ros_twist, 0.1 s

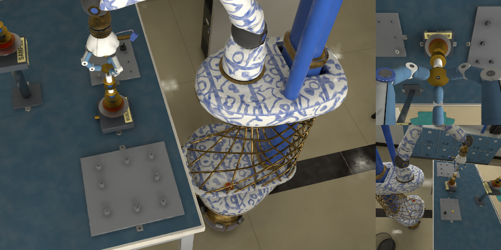R 515 20 1042, 1 0 -100, 49 87 0, 31, tips 0 -24 132, 20 11 133, -20 11 132. Base. Camera 531 942 2028, -17 -55 -82, -97 25 3

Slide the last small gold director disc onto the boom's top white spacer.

twist: {linear: {x: 0.000, y: 0.001, z: -0.042}, angular: {x: 0.00, y: 0.00, z: 0.00}}
gripper: {position: 0.016}
thumb: {thumb_x: 0.000, thumb_y: 0.000, thumb_z: 0.000}
index: {index_x: 0.000, index_y: 0.000, index_z: 0.000}
middle: {middle_x: 0.000, middle_y: 0.000, middle_z: 0.000}
cmd_vel: {linear: {x: 0.000, y: 0.000}, angular: {z: 0.00}}
